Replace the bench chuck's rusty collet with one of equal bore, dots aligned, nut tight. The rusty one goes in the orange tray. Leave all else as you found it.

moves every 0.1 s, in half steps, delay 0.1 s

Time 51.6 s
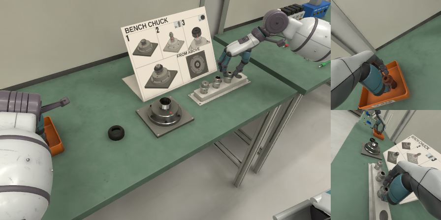C544 R578646465493600500401493493024t522535653i530581655m506579655e709623432 L408647375496600506567508426033t522468653i530415655m506416654e462608242

Rt501516495i500486496m500495497 Li500496500
Rt501511497i500490498m500496498 Li500501500
Rt501513497i500491498m500496498
R500498500t501516496i499489497m501494498 L500498500i500501500
R500486500t501517495e502488501 L500486500
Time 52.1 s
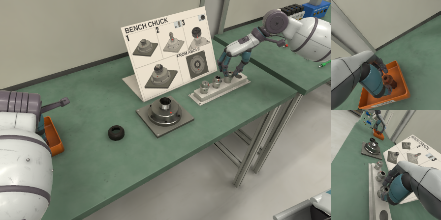C544 R578646465493600500401493493021t522536653i530577655m506578654e709623432 L408647375496600506567508426045t521474653i530409655m506409655e462608242

R500472500t501519495i499487496m501493498e498480503 L502470501
R500452500t502520494m500492497e495474504 L514448503
R500434500t502522493i499485495m500491496 L530434508498500499500t500502500i500498500m500498500
R498412499500502500500t503525492i499484494m500490496 L564452517497498498500t500506500i500495500m500495500
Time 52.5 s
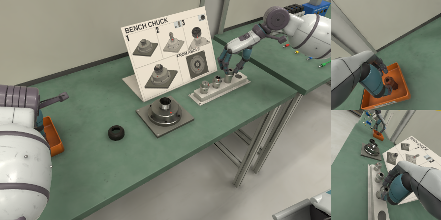C544 R578643465493600499400493493020t522537653i530577655m506578655e709620432 L408643375496600506567508426045t521474653i530410655m506409655e462608243

R490402492500504500500 L591486526t500509500i500491500m500491500
R462420474500514500500e475452509 L604504531497498498500t500511500i500489500m500489500
R432450453500526500500e465456510 L605508529496498495500t500510500i500490500m500490500
R412478437501532498500e455464511 L605508529496498495500e494488527
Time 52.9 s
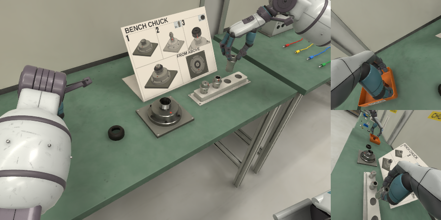C544 R577625464493600499400493495019t522537653i530576654m505578654e705612434 L423635379496600505568506427057t521481653i530403655m506403655e461606245

R407494432503536499500e448470512 L605510529496498495500e494484531
R406500431502536501500e439472512 L604514531497498498500
R406502431501536503500e432472510 L602524530497498498500
R405502433502536501500e422470509 L589540525497498496500
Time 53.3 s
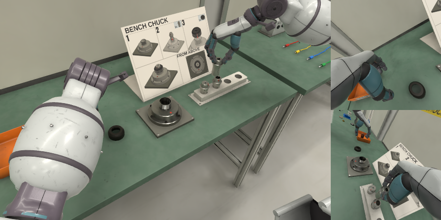C544 R556622449494600501403494522019t522537653i530576654m505578654e693605436 L448638386498600502570503428073t521489653i530395655m506395655e460604251

R405502433502536501500e408466506 L570552518
R404500430502536501500e401464502 L546548512
R404500430502538501500e392466497 L526532507
R406502431502538501500e380466490 L511518501
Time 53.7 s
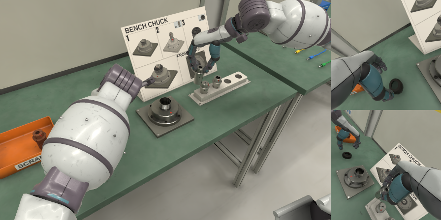C544 R539622437494600502410494544019t522537653i530576654m505578654e674598437 L463646390499600501571501429074t521489653i530395655m506395655e459603257

R405500433502536501500e376470484
R410502436503534499500e380468477 L501500498
R417500440502530501500e388470472
R440500455502524501500
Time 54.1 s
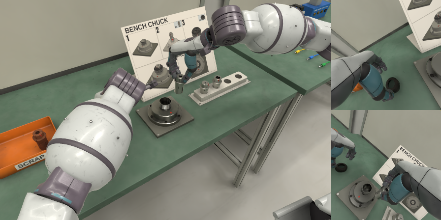C544 R517623421495600504427494568019t522537653i530576654m505578654e649591434 L465649391500600501570501429074t521489653i530395655m506395655e459603258

R463500472502516501500t501525492i500485495
R484498488
hold
hold
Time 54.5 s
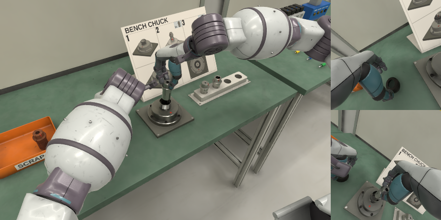C544 R508623414495600505436493577019t522537653i531575654m505578655e636589430 L465649391500600501570501429074t521489653i530395655m506395655e459603257

hold
R497504498501504498500 L501514498498500499500t500497500i500502500m500502500
R492512498500506496500 L504528497t500495500i500501500m500501500
R489524499500506496500 L504542497498500499500t500492500i500504500m500502500
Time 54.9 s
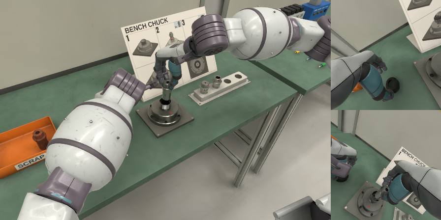C544 R508623414496600505437493577018t522537653i531575654m505578655e636589429 L465650391500600500570500429073t521489653i530395655m506395655e459603258

R491534500500506496500 L505548496498500499500t500498500i500502500m500503500
R496542500 L504540497t500496500i500505500m500505500
R500544500e495520502 L501526498t500496500i500505500m500505500
R501542498e501516503 L501512498t500496500i500505500m500505500
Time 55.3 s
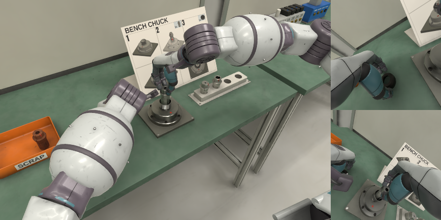C544 R506631414499600505440495580018t522537653i531575654m505578655e632592429 L466659390501600499570499429064t521483653i530399655m506398655e459605258

R501536498500500500500e501516503 Lt500497500i500505500m500505500
R501526498e499514502 Lt500497500i500505500m500505500
R500520500e499512502 Lt500497500i500505500m500505500
R500508500e500504500 Lt500501500i500501500m500505500e499496502
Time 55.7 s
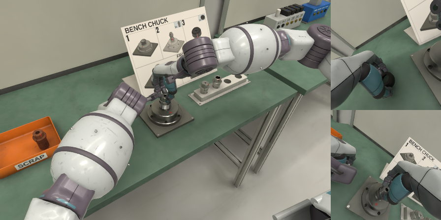C544 R507639414499600505440495580018t522537653i531575654m505578655e632596429 L466661390501600499570499429054t522479653i530405655m506405655e459606257

Lm500505500
Ri498487496m501489496 Lt500499500i500502500m500501500
Lt501488499i500508499m500502499
L500502500t501478497i500513498m500505498
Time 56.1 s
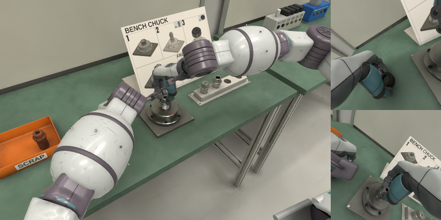C544 R507640414499600506440495580018t521537653i531575654m505578655e632596429 L466660390501600499570499429053t521481653i530405655m506409655e459605257

Lt502472494i499517496m500508497
Lt502474495
Lt502473494i499518496m501509498
Rt501512497i500493498m501494498
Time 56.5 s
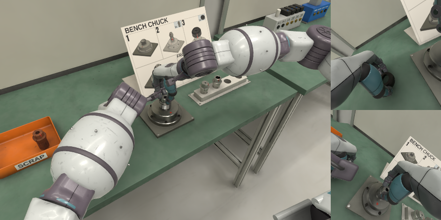C544 R507640414499600506440495580019t521538653i530575655m505578655e632596429 L466661390501600499570499429049t521477653i530407655m505409654e459606257

Rt500501500i500499500m500499500
Rt500499500i500501500m500501500
hold
R500494500t500500499i500501500m500501500
R500480500t500499500i500501500m500501500
R501454503t500496500i500505500m500505500 L500494500500498500500
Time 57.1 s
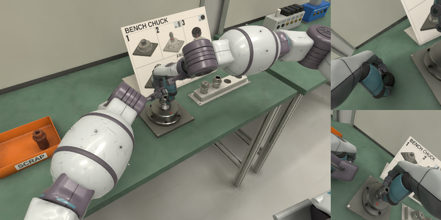C544 R507639414499600505440495580023t521535653i530577655m505580655e632596429 L466661390501600499570499429049t522477653i530407654m506409654e459606257

R503426504t500492500i500511499m500508499e501456494 L500482500500494500500
R522420514t500497500i500505500m501502499 L503464502502488501500
R553434532498502499500t500496500i500505500m501502499 L507452504502482501500
R581458552t500495500i500504500m501504500e580486522 L514446508499474502500
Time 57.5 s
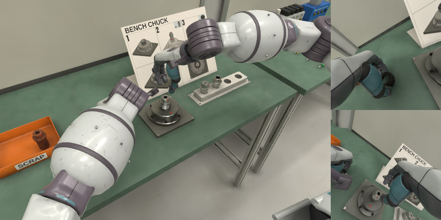C544 R509625416499600506440495580035t521530653i530585655m506585655e634589429 L466656390500600500575500434049t522477653i530407654m506409654e458605258

R591476562t500491500i500508500m500508500e596494524 L521450512499468502500
R595486564498502499500t500489500i500510500m500511500e597504522 L524454514499464502500e497470558
R594486562497502498500t500489500i500511500m500511500e598508518 L523456513498462499500
R593486559497502498500t500489500i500512500m500511500e598508513 L523456513498462499500
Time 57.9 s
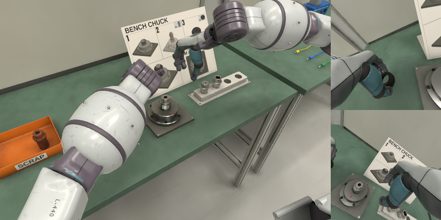C544 R529620429499600504441496581053t521521653i530594655m506594654e653588434 L470646392500600500588500453049t521477653i530407654m506409654e458601267

R593488559t500488500i500512500m500511500e598508509 L523460513497464501500
R594488562498502499500t501488500i500512500m500511500e594508504 L525460516497464501500
R594486562498502499500t501488500i500511500m500512500e594504500 L529462518497464501500
R594490562497502498500t500488500i500511500m500512500e593510497 L531470518497462501500
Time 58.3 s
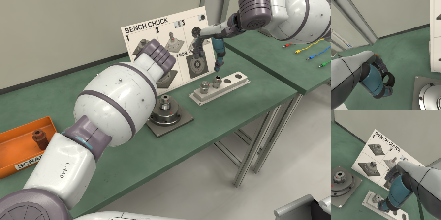C544 R548617442499600503442497582081t521507653i530609655m506608654e673589436 L475637395501600500598500478049t521477653i530407654m506409654e458594280

R594488562497502498500t500488500i500511500m500511500e586508493 L535474520499462502500
R590488560t500490500i500508500m500511500e581508490 L540478522500464500500
R585486557498502499500t500490499i500509500m500511500e578508488 L545484525498464499500e522456576
R569490545t500493499i500508499m500510500e561506488 L549490527497464498500e532428578
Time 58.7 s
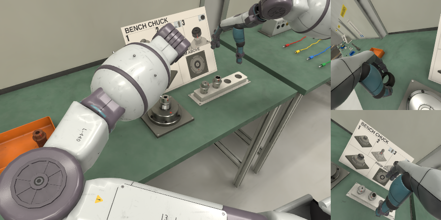C544 R567615455500600501443499582109t521492653i530622655m506622655e692591435 L482633399500600501600499505049t521477653i530407654m506409654e460590295

R549494532500502500500i500506499 L552496529497462501500e537420573
R527496517500502500500 L552498529497462501500e544424577
L552502529498464499500e545438575
L554500530498464499500e545446571
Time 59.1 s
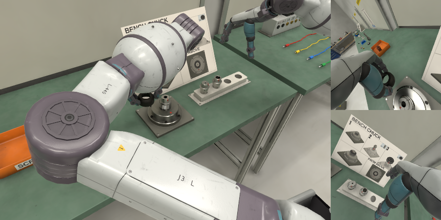C544 R577613461500600501444500583119t521487652i530629654m506630655e702592433 L493632405500600500595500532049t521477653i530407654m506409654e467575310

L554500530498464499500e549454573
L552500529498464499500e547462568
L551500528500468500500e543470558
L540500522500474500500e535478547
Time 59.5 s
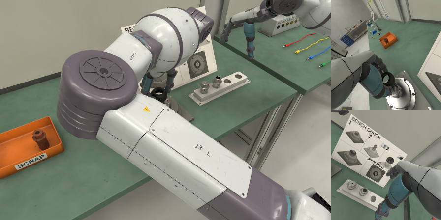C544 R576613461500600501444500583119t521487652i530629654m506630655e702592433 L502633411501600499584500554049t521477653i530407654m506409654e476565325

L526500515498482499500e524488532
L514500508498490499500e514492517
Le504498505
hold
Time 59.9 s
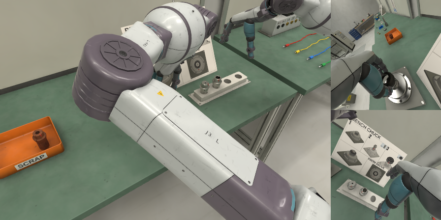C544 R576613461500600501444500583119t521487652i530629654m506630655e702592433 L509633414500600499576500565049t521477653i530407654m506409654e482562333

hold
hold
L498510499502500501500
L497524498
L497538498501502503500
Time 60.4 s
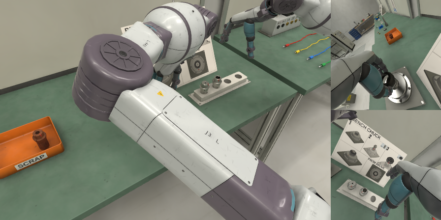C544 R576613461500600501444500583119t521487652i530629654m506630655e702592433 L509634414500600500576500566049t521477653i530407654m506409654e482562333

L498540499
L500534500
L500524500
L500510500500510500500
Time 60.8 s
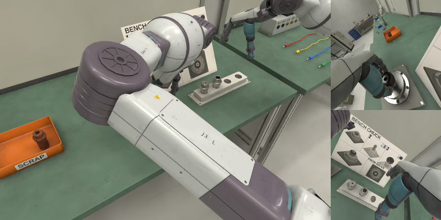C544 R576613461500600501444500583119t521487652i530629654m506630655e702592433 L508641414499600500576501565049t521477653i530407654m506409654e481566334

L501502498500526500500e495494488
L500502500500548500500
L500502500500570500500e480494459
L500502500500590500500
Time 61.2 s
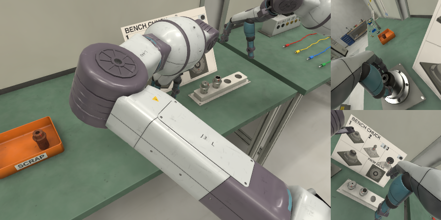C544 R576613461500600501444500583119t521487652i530629654m506630655e702592433 L508643414499600500587501550049t522477653i530407654m506409654e479566331

L500502500502604501500
L500502500503610499500e441550405
L501500498501610498500e431580393
L498500499501610498500
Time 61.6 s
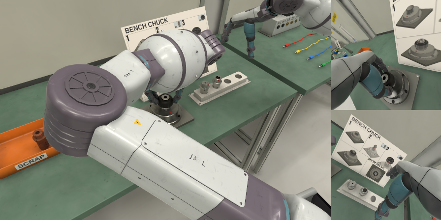C544 R576613461500600501444500583119t521487652i530629654m506630655e702592433 L508643414499600499600501491049t521477653i530407654m506409655e471570316

L498500499503610499500e454560385
L500498500503604499500
L498498499504596497500e478538412
L498498499502588497500
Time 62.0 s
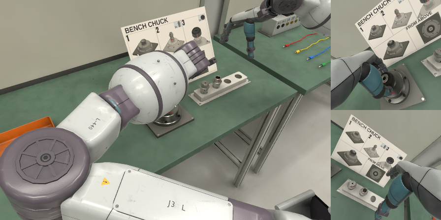C544 R576613461500600501444499583119t521487652i530629654m506630655e702592433 L509643414498600498556499417049t521477653i530407654m506409655e461583295

L498498499502582497500
L500498500502578497500
L499498502502576497500e495520481
L499498502502574497500e495528497
